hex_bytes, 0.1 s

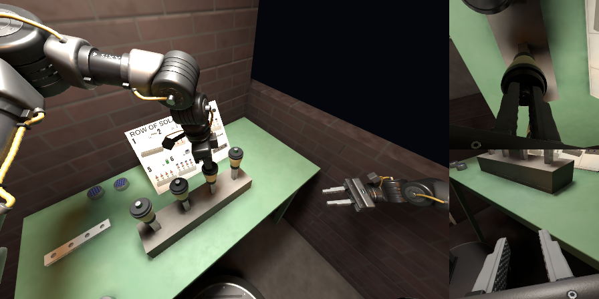R 391 562 302, -95 32 5, 2 -8 100, 35. L -54 407 341, 12 99 4, -13 -3 99, 13. Base. Camera 660, 0 71 70, 100 0 0

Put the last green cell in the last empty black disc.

800800800800800800AEB800800807800800800FED800800800
